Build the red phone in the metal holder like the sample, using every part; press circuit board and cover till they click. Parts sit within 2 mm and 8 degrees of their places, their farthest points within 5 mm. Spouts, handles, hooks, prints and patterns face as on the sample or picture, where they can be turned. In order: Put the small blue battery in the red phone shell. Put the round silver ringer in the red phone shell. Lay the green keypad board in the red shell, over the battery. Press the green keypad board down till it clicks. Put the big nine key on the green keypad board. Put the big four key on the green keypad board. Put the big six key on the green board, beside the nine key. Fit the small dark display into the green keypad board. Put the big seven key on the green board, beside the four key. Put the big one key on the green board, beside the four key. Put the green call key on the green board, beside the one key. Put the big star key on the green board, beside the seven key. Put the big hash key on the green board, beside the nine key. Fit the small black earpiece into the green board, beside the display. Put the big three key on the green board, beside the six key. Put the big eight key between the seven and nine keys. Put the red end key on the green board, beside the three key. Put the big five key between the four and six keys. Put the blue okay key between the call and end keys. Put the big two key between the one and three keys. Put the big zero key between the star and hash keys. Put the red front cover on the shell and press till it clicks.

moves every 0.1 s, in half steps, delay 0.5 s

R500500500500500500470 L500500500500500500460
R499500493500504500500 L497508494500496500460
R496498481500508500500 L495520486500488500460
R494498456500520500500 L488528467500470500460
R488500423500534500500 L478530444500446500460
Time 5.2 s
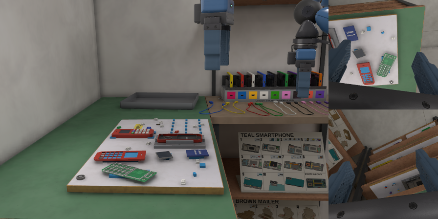C514 R601546476500600500465500406094e671508442 L527518408500600500466500406094e592483368

R485500402499544501500 L470528427500432500467
R484498392499550501500 L464528421501426501500
R484498389500552500500 L464530418501424501500
R484500392500552500500 L466530420500424500500
R484500392499552501500 L466530420500422500500
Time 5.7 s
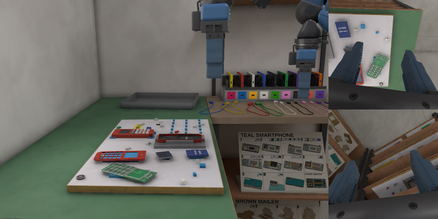C514 R600546469500600500454500411071e672508441 L525523403500600500483500402053e592485366

R482500391497550500500 L464528421499422501500
R482500391497550500500 L466534423499426501500
R482498391499552501500 L467542427500430500500
R482498391499552501500 L476536443500444500500
R482500391497552500500 L486520464500466500500
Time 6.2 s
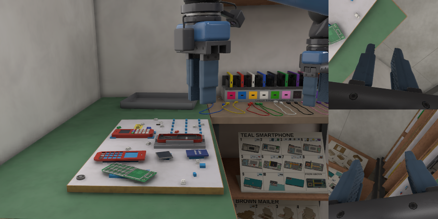C514 R596546439500600501418501442064e673509437 L515531380500600500552500415027e590486356

R482500393497550500500 L493508484499484501500
R485498399499548501500
R488498420499538501500
R493498452497522500500
R495498477499510499500
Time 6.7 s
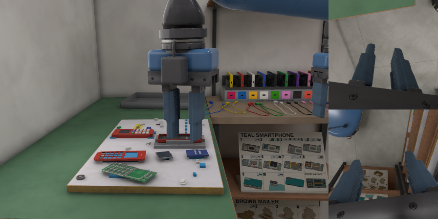C514 R590546409500600501401500488064e666507432 L506541362500600500592500462027e585485347

hold
hold
R501500501499500501500
R500500500
hold
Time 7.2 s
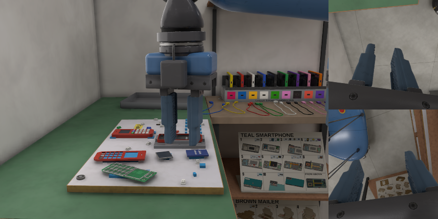C514 R587546388500600500402500521064e657504423 L506541360500600500594500466027e585484346

B502499501
B505497502
B509494504
B512492505
R498500504 B515490507
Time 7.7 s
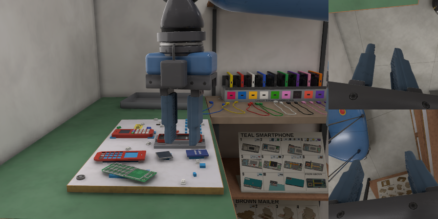C514 R587546388500600500402500522064e657504423 L506541361500600500594500466027e585484346

B518488508
B521487509
B524486510
L499500499 B526484512
B528482513
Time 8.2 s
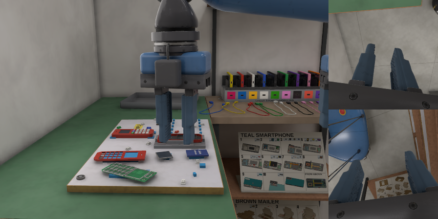C514 R584546390500600500402500521064e654504426 L503541362500600500594500467027e583484349

L499500501 B530481514
B532480514
B534479515
B534479515
B535479515
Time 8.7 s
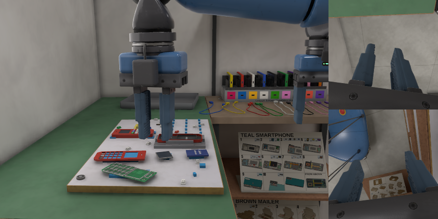C514 R574546398500600500401500517064e643504436 L494541367500600500596500471027e575484356

B535478515
B535478516
B535479516
B534479515
B533479515
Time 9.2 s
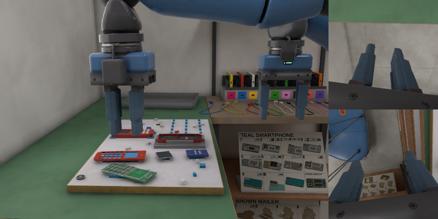C514 R559546409500600500401500511064e627504450 L482541373500600499597500476027e563484367

B532480514
B531481513
B528482513
B526484512
B524485511
